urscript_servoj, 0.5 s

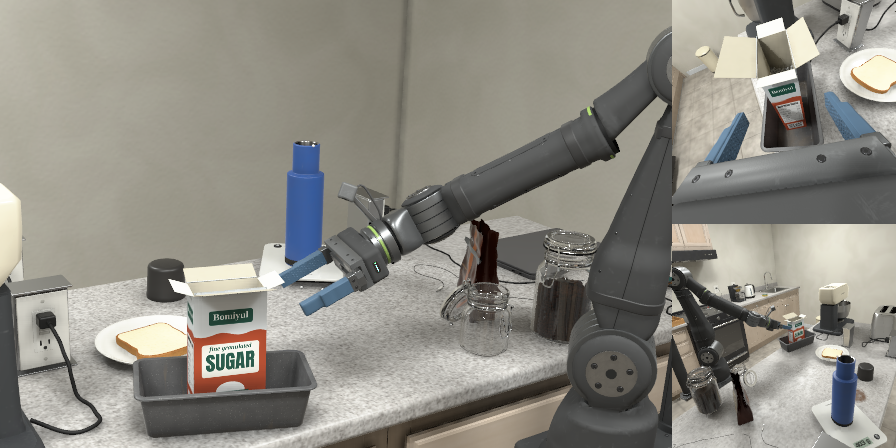R joints 50 -2 125 91 32 -109, 392 -258 1097, 87 -21 -45, -24 -97 0, 101. Camera 1027 781 1566, -53 -80 -29, -84 55 4
servoj([0.8669, -0.0359, 2.1748, 1.5823, 0.5499, -1.9014])
rq_move(20)

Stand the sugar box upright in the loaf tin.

halt
